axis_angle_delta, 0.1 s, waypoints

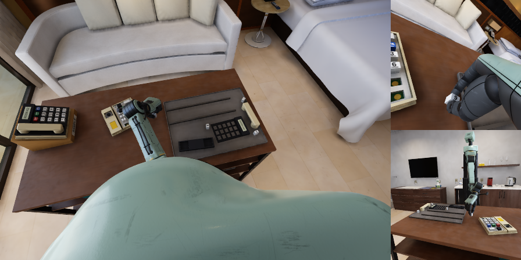R 694 10 856, 4 -3 -100, 80 -59 6, 2, tips 19 41 148, 22 71 150, 8 53 77, -13 50 69. Base. Head -20 60. Camera 92 -23 1646, 46 -17 -87, -35 -94 0

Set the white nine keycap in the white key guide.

position: 1.0 2.1 2.6; rotation: -0.38 -0.13 0.91 10.1; gripper: 0.0; thumb: 0.1 1.1 -0.3; index: 0.1 -1.0 -0.3; middle: 0.0 0.1 -0.1; ring: 0.0 0.1 -0.2
base: 0.0 0.0 0.0
head: 0.3 0.0
